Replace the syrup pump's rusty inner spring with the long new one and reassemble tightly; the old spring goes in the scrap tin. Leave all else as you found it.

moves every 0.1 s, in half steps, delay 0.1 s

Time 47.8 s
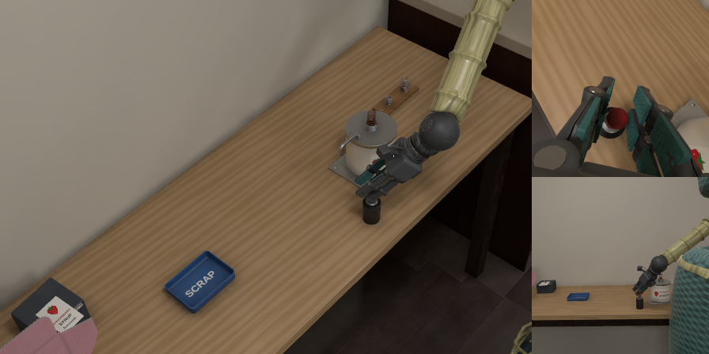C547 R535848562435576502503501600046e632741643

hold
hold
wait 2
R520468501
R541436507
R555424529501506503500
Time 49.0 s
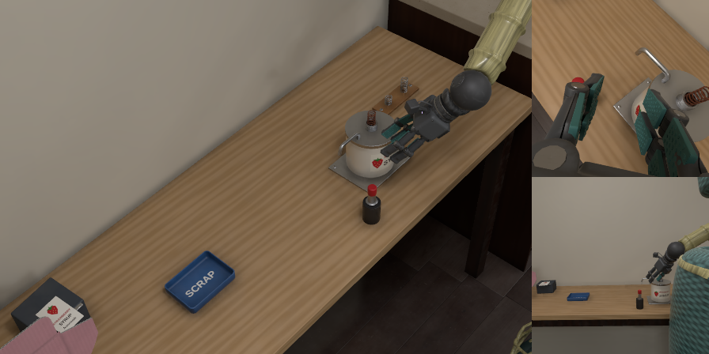C547 R553827582433573512517500599050e666734655

R499468602503520504500
R475478597503518504500
R469490572501514503500
R477496542502508501503
R484498523502506501503
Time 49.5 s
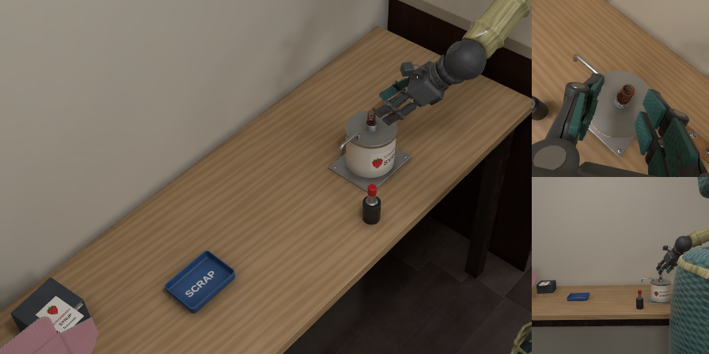C547 R550821603433571521530500595051e677738660

R489500513
R495500506
hold
hold
R498500499
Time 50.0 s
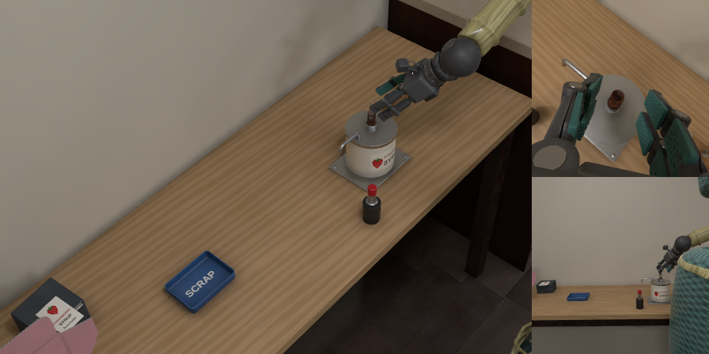C547 R549821605433571522531500595053e676738660

hold
hold
hold
R477524506500500500490
R453548515500500500483
R453550515
